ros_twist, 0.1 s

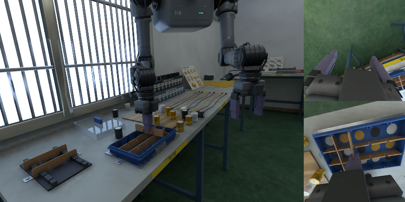R 319 -313 63, 0 0 -100, 64 -77 0, 2. L 463 33 121, 0 0 -100, 0 -100 0, 94. Base. Camera 950 -444 332, -94 23 -24, 25 97 -6

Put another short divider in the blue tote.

right_twist: {linear: {x: -0.001, y: -0.004, z: -0.011}, angular: {x: 0.00, y: -0.04, z: 0.05}}
right_gripper: {position: 0.000}
left_twist: {linear: {x: 0.000, y: 0.000, z: 0.000}, angular: {x: 0.00, y: 0.00, z: 0.00}}
left_gripper: {position: 0.094}
cmd_vel: {linear: {x: 0.000, y: 0.000}, angular: {z: 0.00}}
